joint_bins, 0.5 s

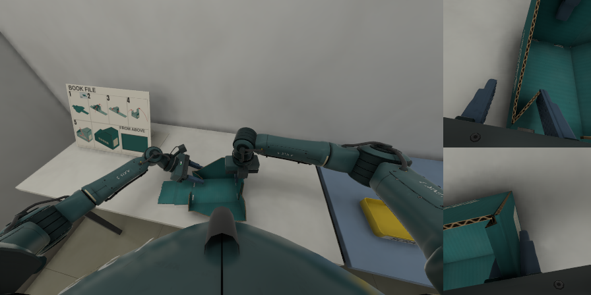R joints 66 26 -86 99 -113 87 70, 423 -68 78, 1 0 -100, 4 -100 0, 9. L joints 34 37 -51 82 -82 58 -73, 469 89 41, 3 -79 -61, -100 -4 0, 55. Torso joints 448. Base. Head 0 46. Camera 110 0 578, 70 0 -72, 0 -100 0

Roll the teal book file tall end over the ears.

128 128 128 128 128 128 128 20 131 158 141 155 143 142 138 130 128 128 128 128 128 128
